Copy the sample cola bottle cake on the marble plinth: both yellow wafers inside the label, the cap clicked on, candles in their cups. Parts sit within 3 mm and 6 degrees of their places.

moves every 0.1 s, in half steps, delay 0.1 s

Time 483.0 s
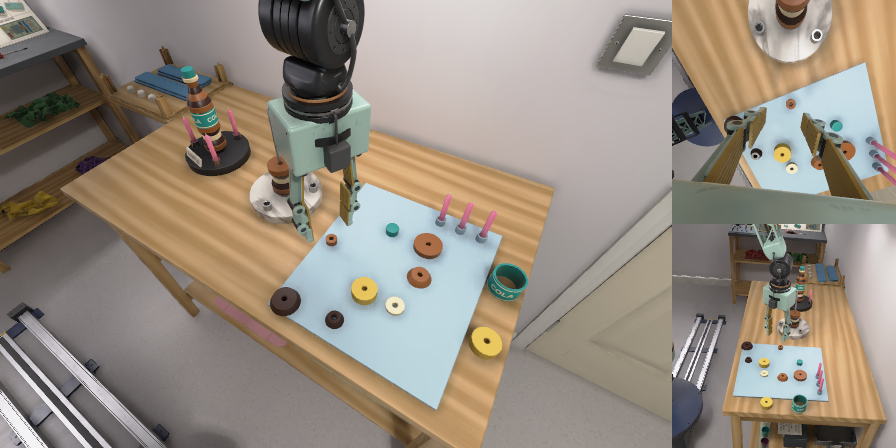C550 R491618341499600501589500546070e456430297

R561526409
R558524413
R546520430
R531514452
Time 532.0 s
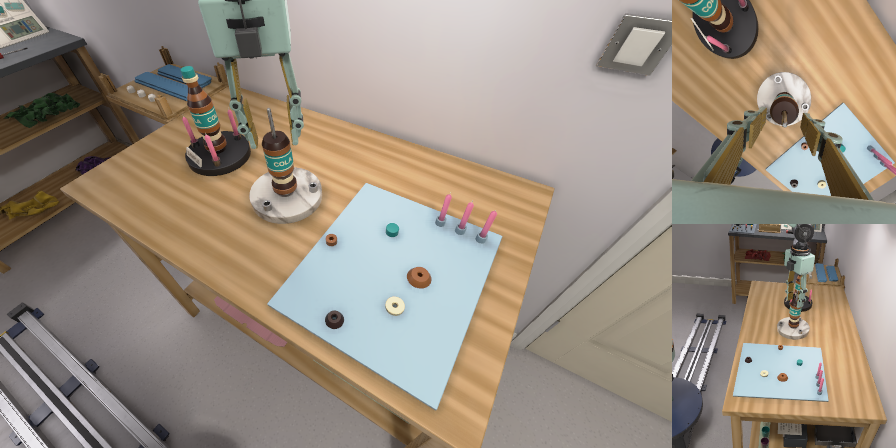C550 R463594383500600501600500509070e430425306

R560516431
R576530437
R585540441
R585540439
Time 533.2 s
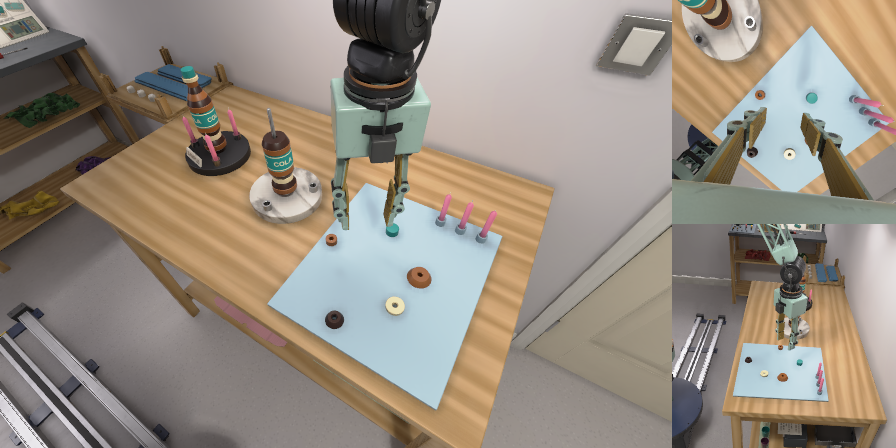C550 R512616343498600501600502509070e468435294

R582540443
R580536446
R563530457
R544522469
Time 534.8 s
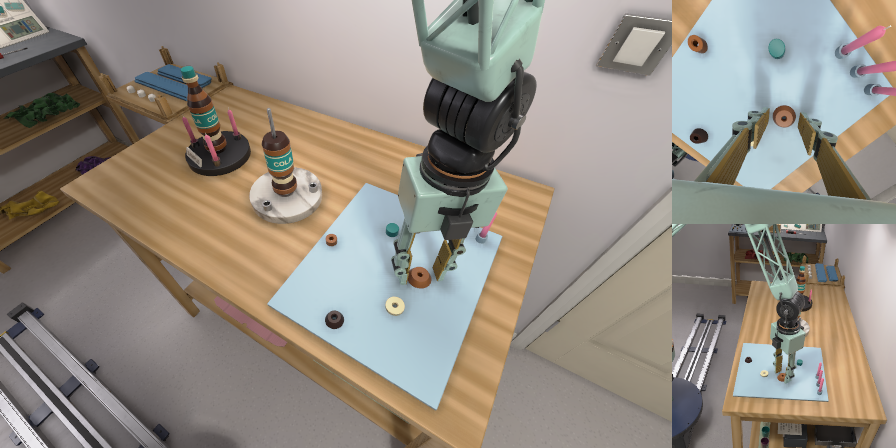C550 R533635329499600499600501509059e486448292

hold
hold
hold
R500500500500500500472
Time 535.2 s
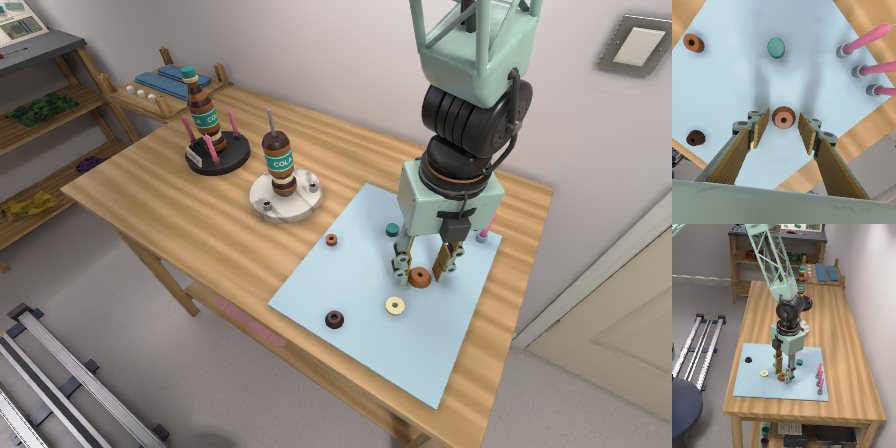C550 R533636329500600500600500509059e487449293

hold
hold
hold
hold
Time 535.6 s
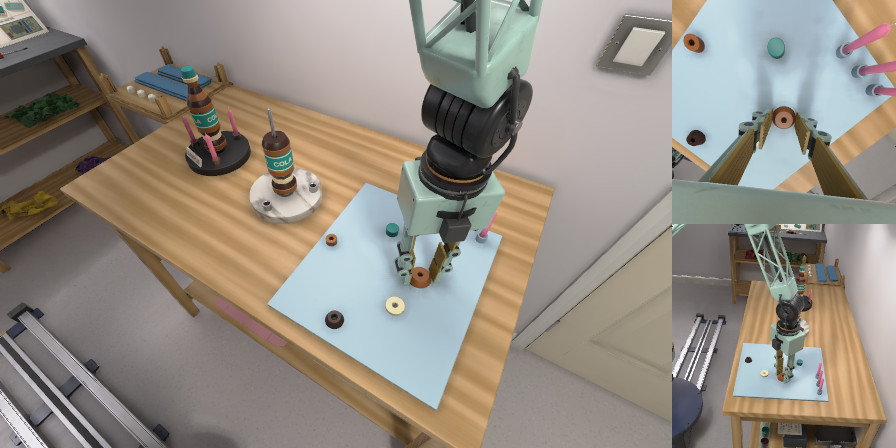C550 R533636329500600500600500509044e486449293

hold
hold
hold
R500500500
R500498500
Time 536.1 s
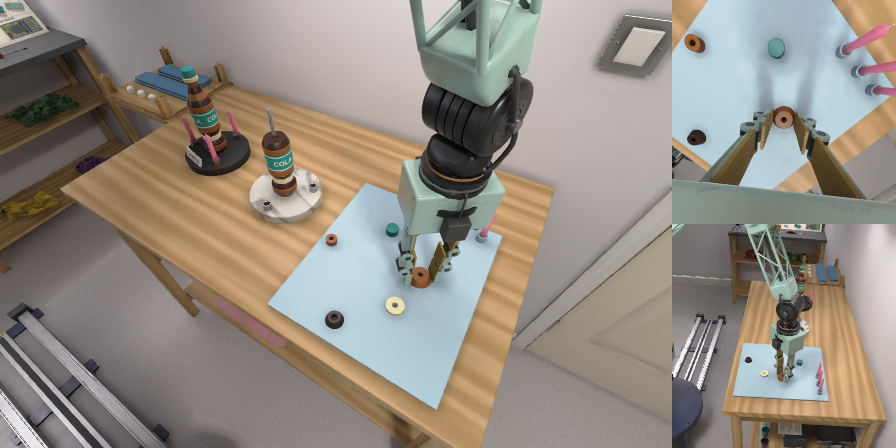C550 R533635329500600500600500509042e486449293

R500496500
R500494500
R500494500
R500492500
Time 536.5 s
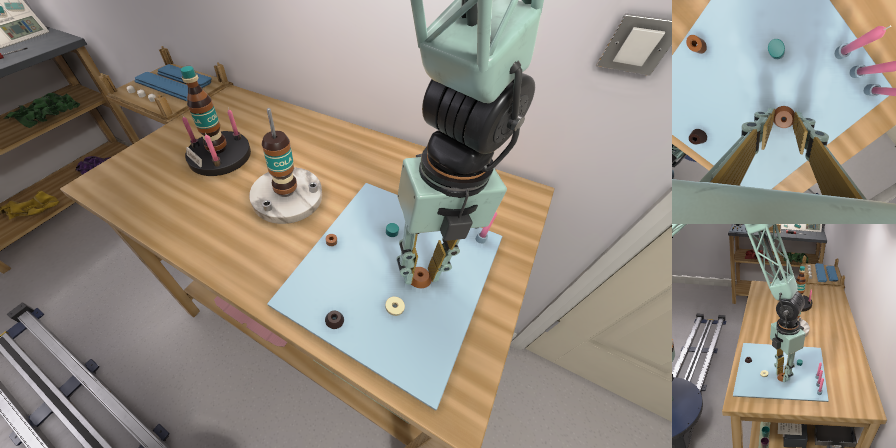C550 R533634329500600500600500509038e486448292

hold
R500498500500500500490
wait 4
R500504500
R500508500
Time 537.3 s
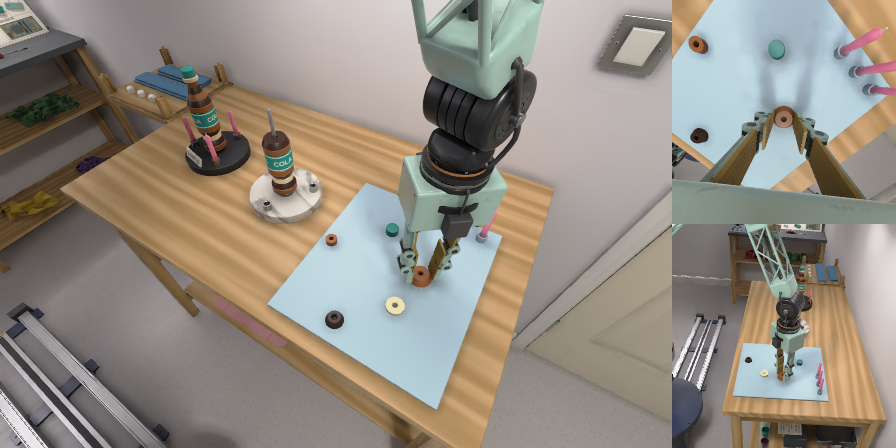C550 R533633329500600500600500509038e486448292

hold
hold
hold
R500500500500500500520
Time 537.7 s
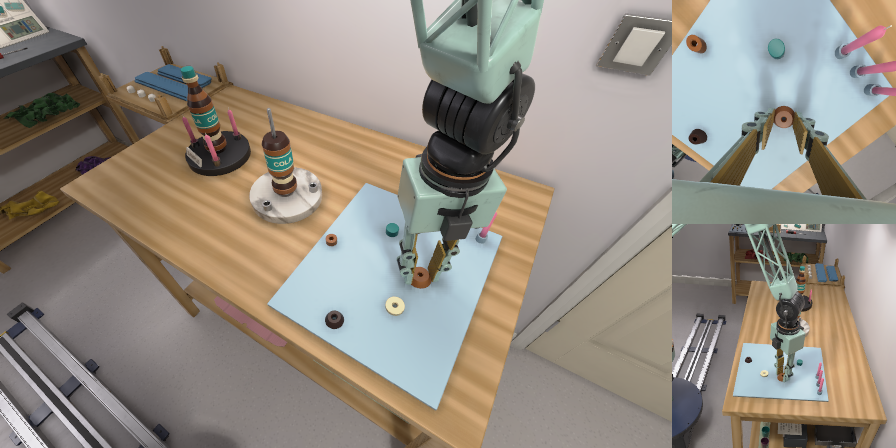C550 R533634329500600500600500509038e486448292

hold
hold
hold
hold
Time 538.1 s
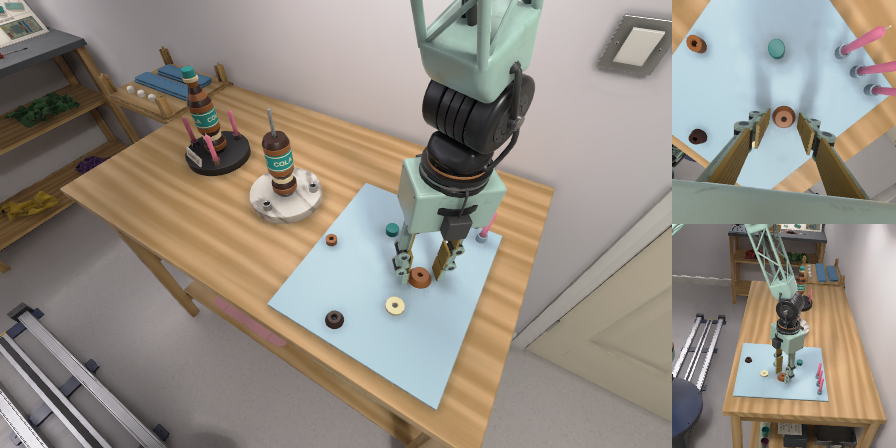C550 R533634329500600500600500509058e486448292

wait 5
R500506500
R500510498
hold
R500502500
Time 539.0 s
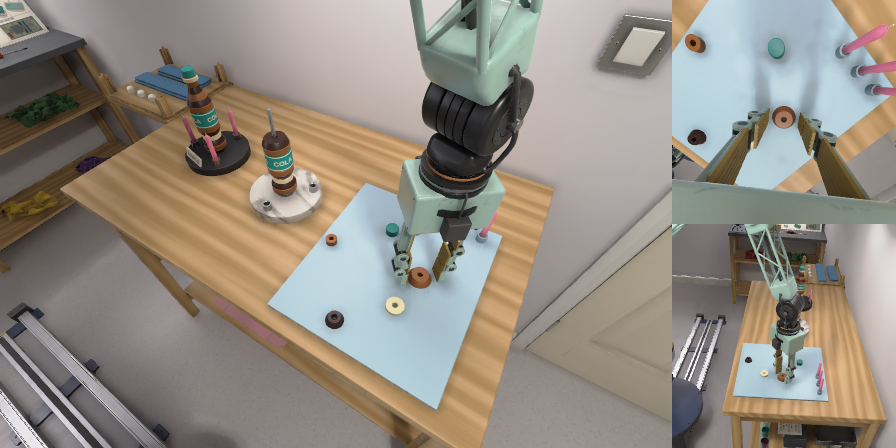C550 R533636329500600500600500509058e487449292

hold
hold
R500500500500500500483
hold
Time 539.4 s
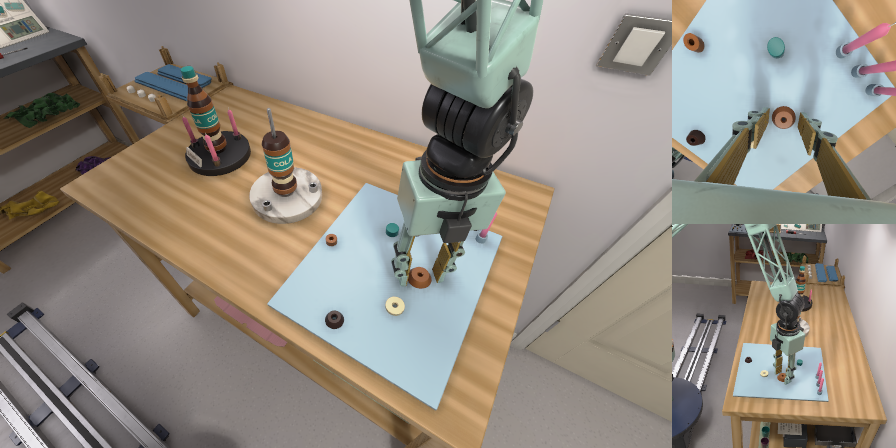C550 R533636329500600500600500509058e487449293

hold
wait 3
R500500498500500500497
R500498498
R500496500
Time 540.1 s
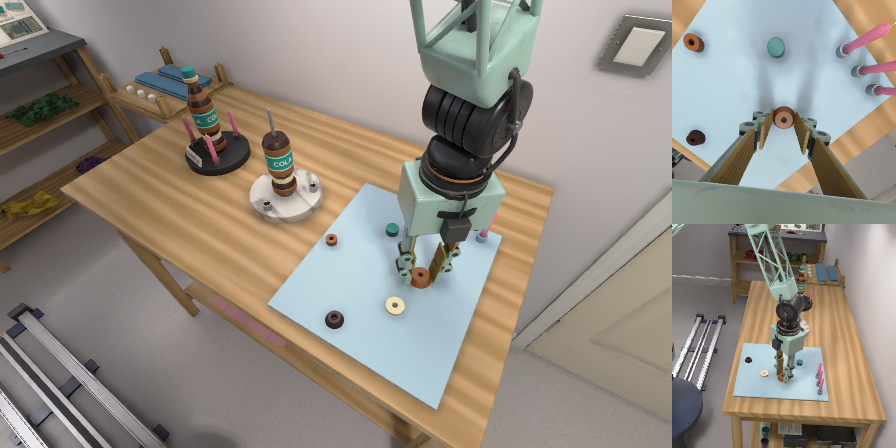C550 R533636329500600500600500509044e487449292

R500494502
R500490500
R500488500
R500490500
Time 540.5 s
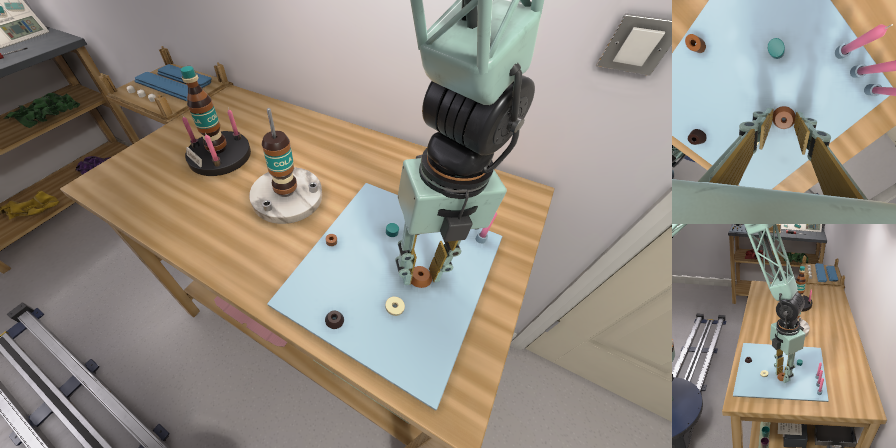C550 R533634329500600500600500509044e486448292

hold
hold
hold
R500480500
